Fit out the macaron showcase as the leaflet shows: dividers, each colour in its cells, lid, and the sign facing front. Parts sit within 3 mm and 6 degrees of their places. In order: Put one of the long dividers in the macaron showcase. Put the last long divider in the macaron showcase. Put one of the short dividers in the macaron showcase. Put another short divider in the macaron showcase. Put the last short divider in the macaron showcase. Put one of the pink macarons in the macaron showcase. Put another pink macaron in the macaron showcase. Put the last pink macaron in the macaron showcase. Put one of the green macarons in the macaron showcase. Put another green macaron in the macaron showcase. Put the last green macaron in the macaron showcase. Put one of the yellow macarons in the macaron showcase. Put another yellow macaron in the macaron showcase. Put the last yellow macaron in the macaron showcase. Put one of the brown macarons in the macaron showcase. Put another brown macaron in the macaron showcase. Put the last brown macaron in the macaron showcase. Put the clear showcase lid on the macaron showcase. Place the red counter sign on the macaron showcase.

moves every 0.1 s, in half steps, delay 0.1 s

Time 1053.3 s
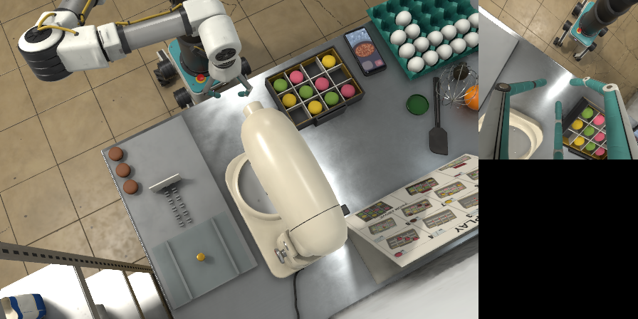C574 R484771378500600509583495555057t500465699i530518699m470518700e392696368

R379498451496480502500
R379498451496480502500
R381498452496482502500e390536540
R381498452494482500500
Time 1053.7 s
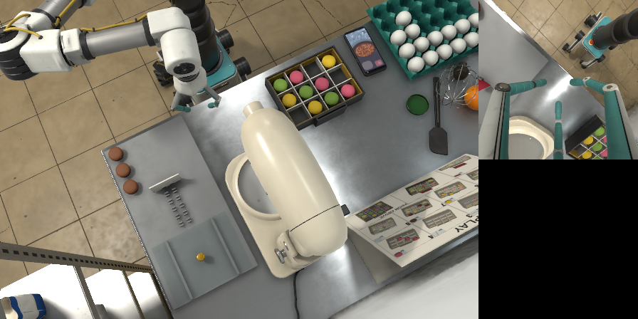C574 R462771369500600507576496565057t500465699i530518699m470518700e371702372

R381496452494482500500
R379496451494482500500
R379498451496482502500
R379498451496484502500
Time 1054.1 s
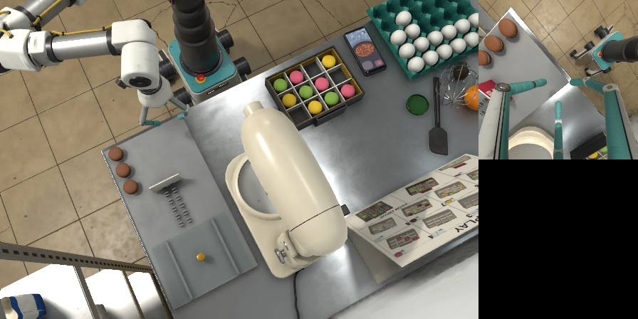C574 R441771359500600504568497573057t500465699i530518699m470518700e353709380

R379498451496484502500
R381498452496486502500
R385502453496486502500
R394508456497488500500
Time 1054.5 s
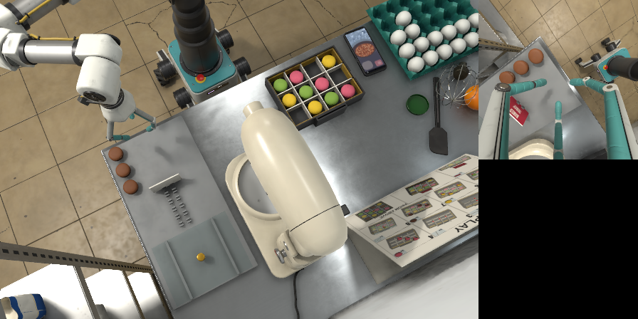C574 R419771350500600502560499580057t500465699i530518699m470518700e340717390

R414522466497490500500
R435532476
R463540487
R483540495499498501500
